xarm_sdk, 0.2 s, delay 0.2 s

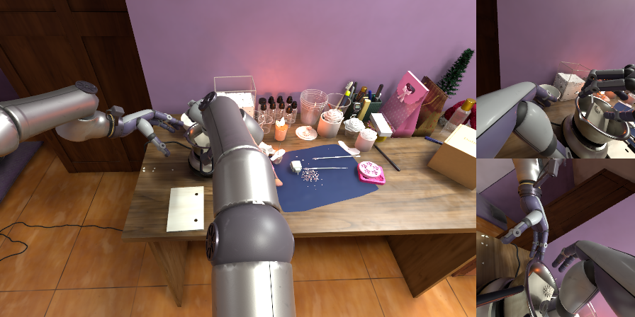R 783 98 143, 54 17 -82, 41 80 43, 67, tips 16 9 137, 26 94 138, 5 93 138, -11 30 87. L 757 196 104, 10 -76 -64, -99 -14 1, 106, tips 17 12 136, 28 -115 137, 6 -116 138, -18 -116 134. Camera 215 -134 634, 68 16 -71, 25 -97 2
right.set_servo_cartesian([783.3, 98.4, 143.3, 152.4, 21.6, 142.2])
right.set_gripper_position(543)
right.move_thumb(16.3, 9.5, 136.7)
right.move_index(26.4, 93.6, 138.2)
right.move_middle(5.5, 93.3, 137.9)
right.move_ring(-10.9, 30.2, 86.9)
left.set_servo_cartesian([757.0, 195.9, 103.7, 179.1, -49.9, -81.0])
left.set_gripper_position(850)
left.move_thumb(16.5, 12.2, 135.7)
left.move_index(28.4, -114.9, 137.3)
left.move_middle(5.5, -115.6, 137.8)
left.move_ring(-17.6, -116.0, 133.8)

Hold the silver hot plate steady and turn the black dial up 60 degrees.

right.set_servo_cartesian([770.6, 86.6, 188.9, 153.2, 19.8, 142.5])
right.move_thumb(16.4, 8.9, 136.7)
right.move_index(26.0, 93.8, 138.2)
right.move_middle(5.5, 93.5, 137.9)
right.move_ring(-10.9, 30.2, 87.5)
left.set_servo_cartesian([759.5, 186.1, 95.6, 179.1, -49.9, -81.0])
left.move_thumb(16.5, 12.1, 135.8)
